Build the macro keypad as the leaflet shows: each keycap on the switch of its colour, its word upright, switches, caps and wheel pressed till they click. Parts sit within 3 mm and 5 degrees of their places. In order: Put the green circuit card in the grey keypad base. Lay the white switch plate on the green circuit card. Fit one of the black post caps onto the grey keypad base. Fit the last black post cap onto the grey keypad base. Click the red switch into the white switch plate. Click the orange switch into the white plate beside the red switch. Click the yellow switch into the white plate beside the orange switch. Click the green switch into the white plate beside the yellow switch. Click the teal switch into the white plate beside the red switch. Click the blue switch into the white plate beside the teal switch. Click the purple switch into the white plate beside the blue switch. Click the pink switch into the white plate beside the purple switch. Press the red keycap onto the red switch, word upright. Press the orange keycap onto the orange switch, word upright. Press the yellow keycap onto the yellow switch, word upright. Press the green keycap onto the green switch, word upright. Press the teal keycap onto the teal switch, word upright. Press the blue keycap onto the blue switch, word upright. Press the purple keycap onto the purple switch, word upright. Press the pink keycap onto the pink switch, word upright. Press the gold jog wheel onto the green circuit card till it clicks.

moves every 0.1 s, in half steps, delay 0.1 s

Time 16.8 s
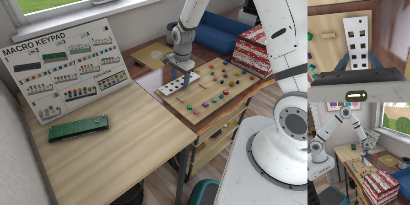C544 R523641424500600500440500580058e543502379

hold
hold
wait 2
R500482500
R498464499
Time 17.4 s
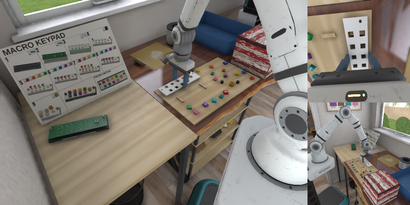C544 R523640424500600500440500580057e543501378

R487446491500504500500
R471440478500506500500
R445450459500508500500
R424472443499508502500
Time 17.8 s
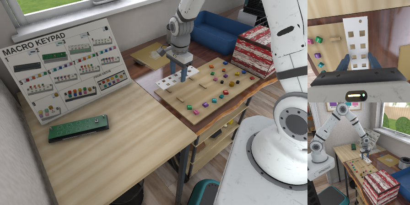C544 R517629419500600500443500582057e543494370

R413490434499508502500
R411498433499510502500
R412498432500510500500
R412500432500510500500
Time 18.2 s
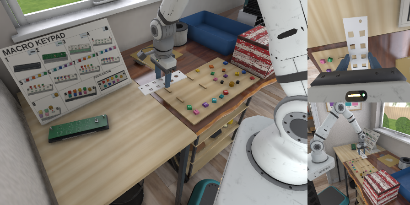C544 R499627405500600500449500586057e533493362

R411500433499508502500
R411500433499508502500
R411498433499510502500
R411498433497510501500
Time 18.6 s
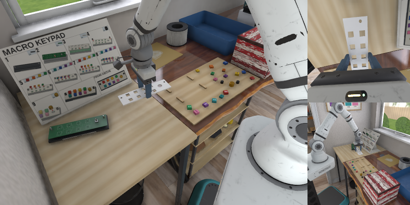C544 R480627391500600501455499589057e524494354

R411500433497510501500
R411500433499508502500
R409498432499508502500
R411498433499510502500
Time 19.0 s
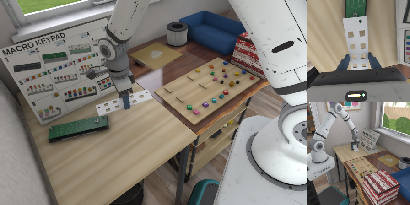C544 R461627377500600500461500592057e514497346

R411500433500510500500
R411500433500508500500
R413500434499508502500
R416500436499510502500
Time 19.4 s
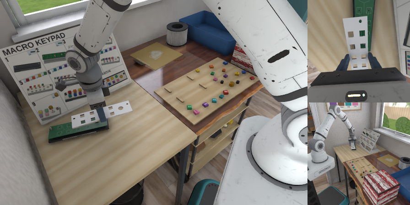C544 R443627363500600500467500594057e505502339

R424502443499508502500
R435508451499506502500
R449514463500506500500
R462518473500504500500
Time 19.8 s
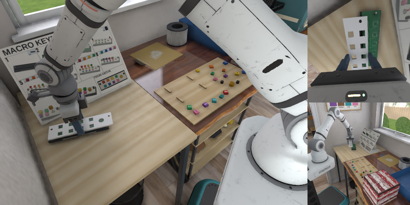C544 R429629353500600500472500596057e497509333

R481518485
R494516494
hold
R500502500
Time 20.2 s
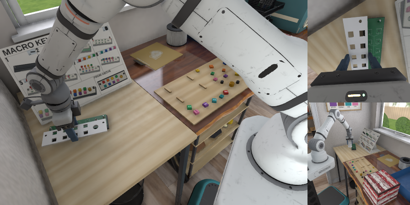C544 R426633351500600500473500596057e494512333

hold
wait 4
R496500512
R493500526
R491502543
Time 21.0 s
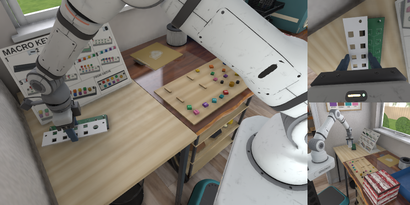C544 R426633352500600500473500596057e494513334

R488504551
R487508550
R488510539
R494512524
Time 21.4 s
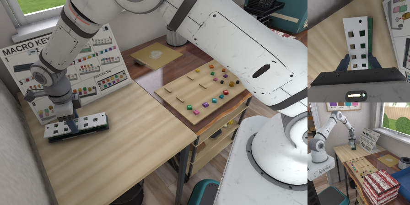C544 R423634362500600500473500596057e493517339

R499512511
R499510502
R500506500
R500504500
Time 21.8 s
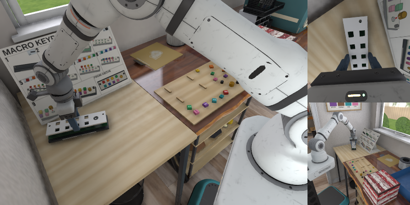C544 R423636364500600500473500596057e492519340

R500506500
R500508500
R500510500
R500508500
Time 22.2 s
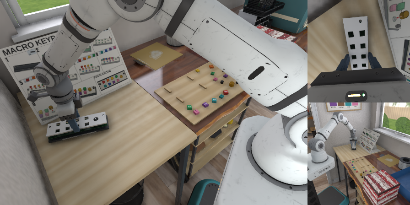C544 R423638364500600500473500596057e491520340

R500508500
R500508500
R500506500
R500504500
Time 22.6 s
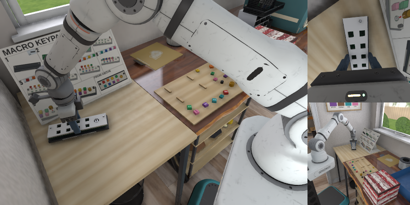C544 R423640364500600500473500596057e491521341

hold
hold
hold
R500502500499500502510
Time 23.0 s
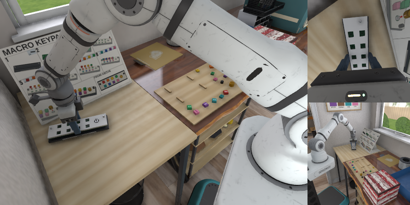C544 R423640364500600500473500596057e490521340

R500502500499500502509
hold
hold
hold
hold
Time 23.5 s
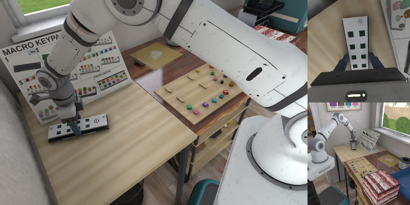C544 R423640364500600500473500596066e491521341

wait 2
R502482501
R506466501500500500460
R527452510500502500460
R551452519500506500460
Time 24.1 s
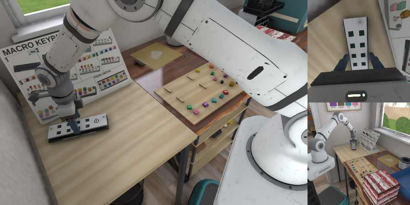C544 R424636364500600500473500596066e493517340

R577466530500508500462
R595484538500510500500
R603498540501510498500
R605500541501510498500
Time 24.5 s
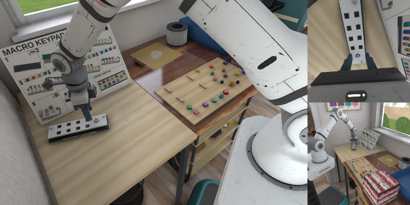C544 R440630371499600500479500598031e504505344

R605500541500510500500
R604500543500512500500
R605500541499512497500
R605500541499510497500
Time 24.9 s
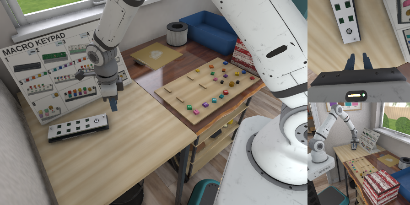C544 R462630380499600500487500599024e515498349

R605500541500510500500
R605500541500510500500
R605500541501510498500
R605500541501510498500
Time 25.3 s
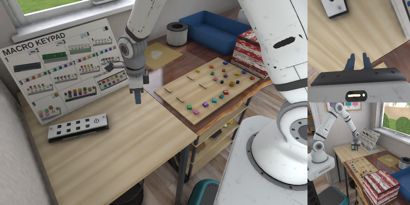C544 R484630389499600500494500600024e526493355

R605500541501510498500
R605500541501510498500
R604500543501510498500
R604498543501512498500
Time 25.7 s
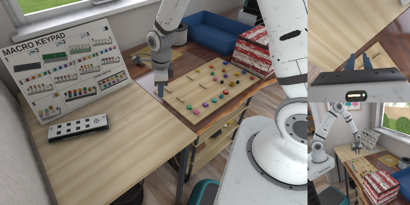C544 R506630397499600500502500600024e537490361

R607500542501512498500
R607500542501510498500
R605500541500510500500
R605498541500510500500
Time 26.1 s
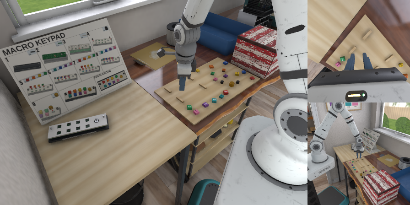C544 R528630406499600500510500600024e549489366

R605500541501510498500
R604500543501510498500
R602500542501510498500
R601500541501510498500
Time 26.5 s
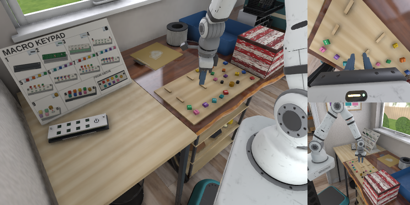C544 R550630415499600500517500599024e562490371

R592506536501510498500
R579512531499508497500
R557520524499506497500
R539526517501504498500
